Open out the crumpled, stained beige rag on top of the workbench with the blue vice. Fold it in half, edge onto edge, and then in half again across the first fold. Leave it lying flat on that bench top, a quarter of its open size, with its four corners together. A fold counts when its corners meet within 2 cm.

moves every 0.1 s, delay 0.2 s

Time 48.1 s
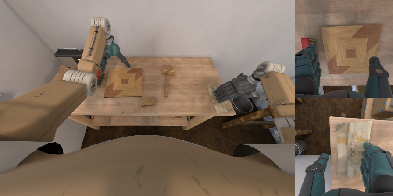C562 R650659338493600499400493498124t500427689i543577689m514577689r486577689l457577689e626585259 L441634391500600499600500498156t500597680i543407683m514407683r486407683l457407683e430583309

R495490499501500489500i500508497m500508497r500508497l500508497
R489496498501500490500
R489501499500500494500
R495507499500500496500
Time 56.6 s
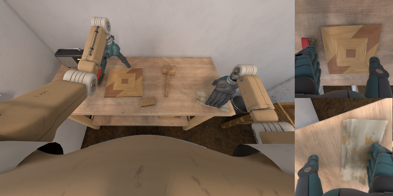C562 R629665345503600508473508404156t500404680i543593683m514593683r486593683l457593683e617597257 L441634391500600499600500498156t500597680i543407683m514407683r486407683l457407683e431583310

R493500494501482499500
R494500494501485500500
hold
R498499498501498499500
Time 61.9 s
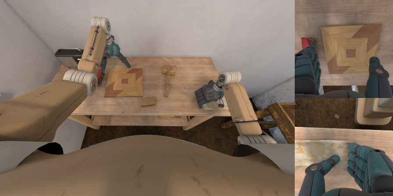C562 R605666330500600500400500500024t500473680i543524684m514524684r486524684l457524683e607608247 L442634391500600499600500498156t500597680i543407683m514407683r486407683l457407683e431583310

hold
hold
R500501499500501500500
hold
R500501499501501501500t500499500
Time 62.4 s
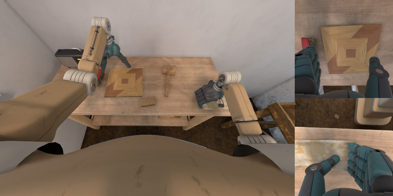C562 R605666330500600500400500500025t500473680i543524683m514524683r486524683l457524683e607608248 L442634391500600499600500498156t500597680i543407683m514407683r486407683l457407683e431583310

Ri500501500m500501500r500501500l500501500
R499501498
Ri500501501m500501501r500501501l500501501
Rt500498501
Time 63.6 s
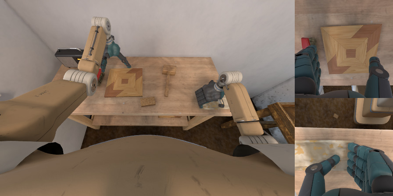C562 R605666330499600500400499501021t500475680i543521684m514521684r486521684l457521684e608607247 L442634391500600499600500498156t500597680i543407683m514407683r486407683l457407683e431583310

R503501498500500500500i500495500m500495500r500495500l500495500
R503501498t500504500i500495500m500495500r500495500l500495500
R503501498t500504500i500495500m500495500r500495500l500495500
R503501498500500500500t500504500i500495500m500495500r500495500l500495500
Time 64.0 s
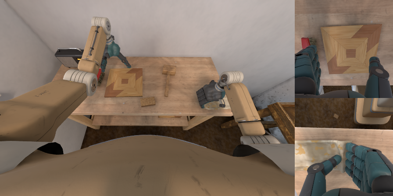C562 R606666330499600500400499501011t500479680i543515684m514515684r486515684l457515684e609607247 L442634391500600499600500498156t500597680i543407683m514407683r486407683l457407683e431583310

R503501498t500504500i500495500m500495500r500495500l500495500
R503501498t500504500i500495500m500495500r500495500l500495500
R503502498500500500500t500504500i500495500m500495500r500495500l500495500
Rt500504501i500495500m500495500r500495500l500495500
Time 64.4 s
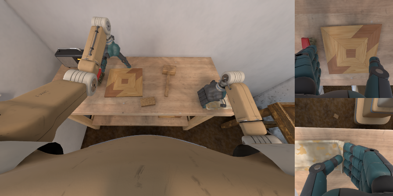C562 R607666330498600500400498501001t500483680i543510683m514510683r486510683l457510683e610606247 L442634391500600499600500498156t500597680i543407683m514407683r486407683l457407683e431583310

R501501498i500495500m500495500r500495500l500495500
Rt500508497i500496498m500496498r500496498l500496498
Rt500518492i500491496m500491496r500491496l500491496
Rt500527486i500487494m500487494r500487494l500487494
R500501498
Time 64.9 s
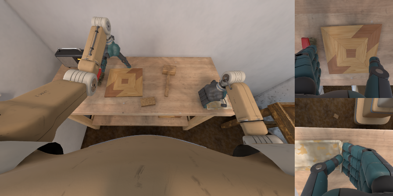C562 R608666330498600500400498500000t500485681i543507684m514507684r486507684l457507684e610606247 L442634391500600499600500498156t500597680i543407683m514407683r486407683l457407683e432583310

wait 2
R509489498
R519478498500500499500
R525474499
R527478499
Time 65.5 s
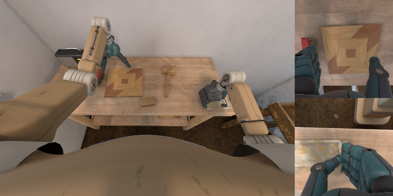C562 R609664330498600500400498501000t500485680i543506684m514506684r486506684l457506684e612605247 L442634391500600499600500498156t500597680i543407683m514407683r486407683l457407683e432583310

R530484500500501499500
R531490500
R531498499
R531504499
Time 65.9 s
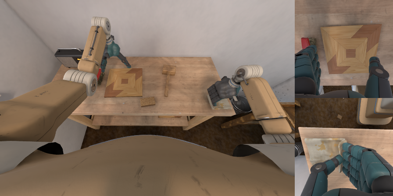C562 R621656330499600500400499501000t500485680i543506684m514506684r486506684l457506684e622595247 L441634391500600499600500498156t500597680i543407683m514407683r486407683l457407683e431583310

R528509499
R524511499
R521511498
R518510498
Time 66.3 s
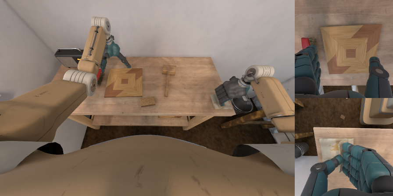C562 R635658330499600499400499501000t500485680i543506684m514506684r486506684l457506684e626590247 L441634391500600499600500498156t500597680i543407683m514407683r486407683l457407683e431583310

R511505499
hold
hold
R498498498
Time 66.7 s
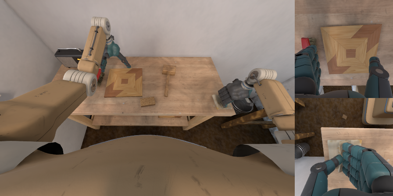C562 R643663330499600499400499501000t500485680i543506684m514506684r486506684l457506684e626590249 L441634391500600499600500498156t500597680i543407683m514407683r486407683l457407683e430583310

hold
hold
hold
hold
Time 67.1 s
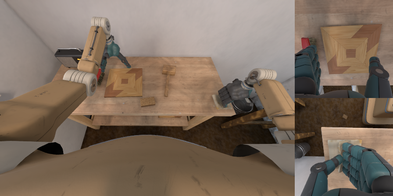C562 R643663330500600500400500501000t500485680i543506684m514506684r486506684l457506684e626590249 L441634391500600499600500498156t500597680i543407683m514407683r486407683l457407683e430583310

hold
R507497499t500518493i500496499m500496499r500496499l500496499
R515495499t500480508i500530508m500530508r500530508l500530508
R517490499t500440507i500573504m500573504r500573504l500562506
R514486499t500423501i500577499m500577499r500577499l500572501
R513483498t500434494i500550495m500550495r500550495
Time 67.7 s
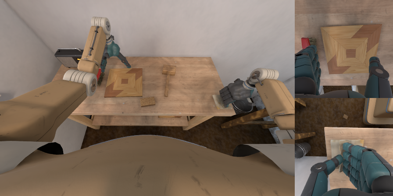C562 R646663330500600499400500501000t500486681i543511686m514511686r486511686l457511686e627588249 L441634391500600499600500498156t500597680i543407683m514407683r486407683l457407683e431583310

R512483498t500458491i500530492m500530492r500530492l500530492
R506487498501500498500t500477493
R499492498501500496500
R494498498501500495500
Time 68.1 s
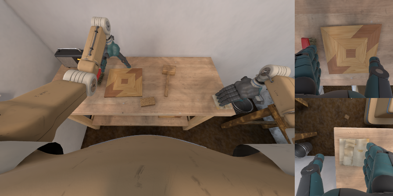C562 R653657330500600500400500501142t500416685i543584687m514584687r486584687l457584687e631583250 L441634391500600499600500498156t500597680i543407683m514407683r486407683l457407683e430583310

R493502498500500495500
R497501499500499496500l500501500
R502499499500499497500i500501500m500501500r500501500
R505503498
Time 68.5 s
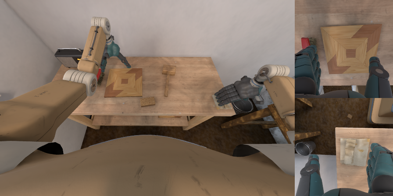C562 R652657330506600500400506501156t500404681i543592684m514592684r486592684l457592684e630585248 L441634391500600499600500498156t500597680i543407683m514407683r486407683l457407683e430583310

R506508498
R504506499
R500501499
hold
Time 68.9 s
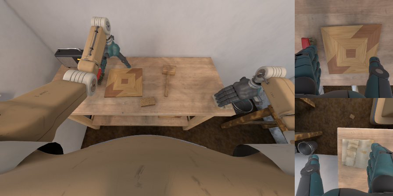C562 R654659330509600500400509500156t500404681i543593684m514593684r486593684l457593684e629586248 L441634391500600499600500498156t500597680i543407683m514407683r486407683l457407683e431583310

hold
R499498499
hold
R501498499500501500500
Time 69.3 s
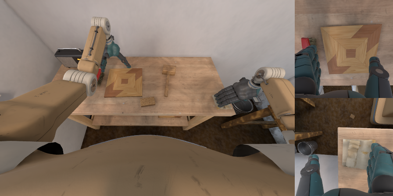C562 R654660330509600500400509500156t500404681i543593684m514593684r486593684l457593684e629586248 L441634391500600499600500498156t500597680i543407683m514407683r486407683l457407683e430583310

R507500498500503500500
R514502497500504500500
R512504496500503500500
R506505497
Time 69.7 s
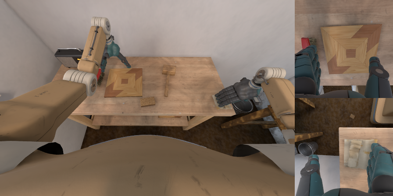C562 R656661330508600500400508503156t500404681i543593684m514593684r486593684l457593684e629586249 L441634391500600499600500498156t500597680i543407683m514407683r486407683l457407683e431583310

R498503499500499499500
R494499501500498499500
R492497501500498500500
R492498501500497500500
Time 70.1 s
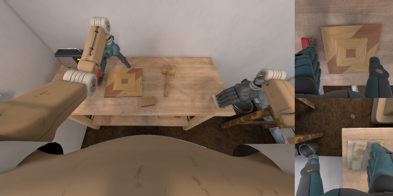C562 R658663330508600499400508503156t500404681i543593684m514593684r486593684l457593684e628586250 L441634391500600499600500498156t500597680i543407683m514407683r486407683l457407683e430583310

R493498501501497500500
R494498500501498500500
R496498499
hold
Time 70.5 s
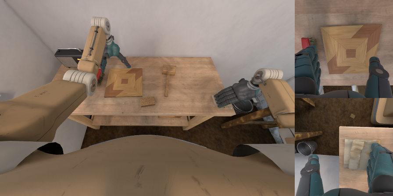C562 R656663331508600500400508499156t500404681i543593684m514593684r486593684l457593684e628587250 L441634391500600499600500498156t500597680i543407683m514407683r486407683l457407683e430583310

hold
hold
R497497500500498499500
R494497500499497499500
R492498500
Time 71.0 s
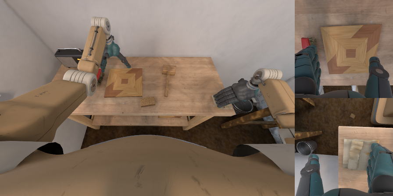C562 R655663331508600500400508499156t500404681i543593684m514593684r486593684l457593684e628588250 L441634391500600499600500498156t500597680i543407683m514407683r486407683l457407683e430583310

R493498501500499500500
R496498500
hold
hold
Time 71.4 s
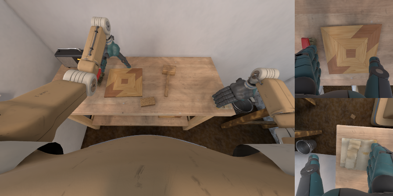C562 R653663332509600500400509496156t500404681i543593684m514593684r486593684l457593684e627589251 L441634391500600499600500498156t500597680i543407683m514407683r486407683l457407683e431583310

R499495498t500505500i500494500m500494500r500494500l500494500
R499493499t500511500i500489500m500489500r500489500l500489500
R499492499t500511500i500489500m500489500r500489500l500489500
R499492499t500509499i500489500m500489500r500489500l500489500
R499492498t500509499i500489500m500489500r500489500l500489500
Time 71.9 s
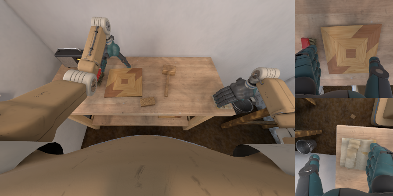C562 R653662332509600500400509496153t500408682i543588684m514588684r486588684l457588684e627588250 L441634391500600499600500498156t500597680i543407683m514407683r486407683l457407683e430583310

R499492498t500509499i500489500m500489500r500489500l500489500
R499493499t500509499i500490499m500490499r500490499l500490499
R498494499500500501500t500510499i500490499m500490499r500490499l500490499
R496495499500500502500t500510500i500489500m500489500r500489500l500489500
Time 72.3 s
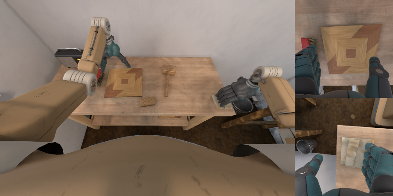C562 R653660331509600500400509496128t500420681i543574684m514574684r486574684l457574684e628587250 L441634391500600499600500498156t500597680i543407683m514407683r486407683l457407683e430583310

R496496499500500502500t500511500i500488500m500488500r500488500l500488500
R495497499501501502500t500511500i500488500m500488500r500488500l500488500
R494498499501501503500t500511500i500488500m500488500r500488500l500488500
R494499498500501504500t500511500i500488500m500488500r500488500l500488500
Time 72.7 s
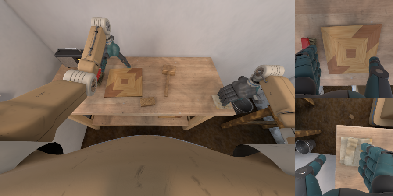C562 R652658332507600500400507496104t500430681i543561684m514561684r486561684l457561684e628586250 L441634391500600499600500498156t500597680i543407683m514407683r486407683l457407683e430583310

R494499499500501504500t500511500i500488500m500488500r500488500l500488500
R494498499500501503500t500511500i500488500m500488500r500488500l500488500
R494498499500501503500t500511500i500489500m500489500r500489500l500489500
R494498499500501503500t500512500i500495500m500495500r500495500l500495500
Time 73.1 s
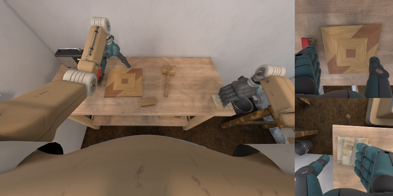C562 R649659332501600500400501497079t500442681i543546684m514546684r486546684l457546684e629586250 L441634391500600499600500498156t500597680i543407683m514407683r486407683l457407683e430583310

R495499499500500503500t500512500i500496500m500496500r500496500l500496500
R495502499500500503500t500507500i500499500m500499500r500499500l500499500
R495506499500501503500t500505498i500495499m500495499r500495499l500495499
R497511498t500502500i500499500m500499500r500499500l500499500
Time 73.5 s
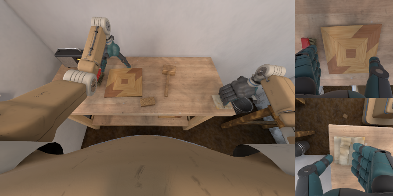C562 R647659332497600500400497498058t500453681i543537684m514537684r486537684l457537684e629586251 L441634391500600499600500498156t500597680i543407683m514407683r486407683l457407683e430583310

R498514498t500503500i500499500m500499500r500499500l500499500
R499509498t500511498i500496499m500496499r500496499l500496499
Rt500502500i500501500m500501500r500501500l500501500
Rt500502500i500499500m500499500r500499500l500499500
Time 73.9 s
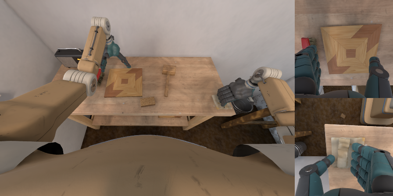C562 R646664332494600500400494499051t500458680i543535683m514535683r486535683l457535683e627588252 L441634391500600499600500498156t500597680i543407683m514407683r486407683l457407683e430583310

Ri500502501m500502501r500502501l500502501
hold
Ri500501500m500501500r500501500l500501500
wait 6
R495498499
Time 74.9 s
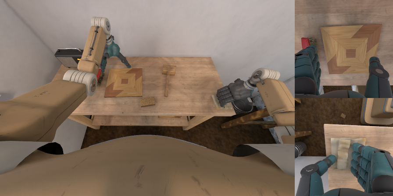C562 R646665332494600500400494499048t500462680i543535683m514535683r486535683l457535683e626588252 L441634391500600499600500498156t500597680i543407683m514407683r486407683l457407683e430583310

R492498499
R491498499
R492497499
R493496499
R494496499
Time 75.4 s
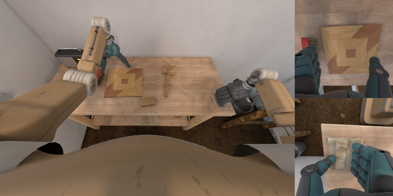C562 R644665332494600500400494499048t500462680i543535683m514535683r486535683l457535683e626589252 L441634391500600499600500498156t500597680i543407683m514407683r486407683l457407683e430583310

hold
R498498499
hold
hold
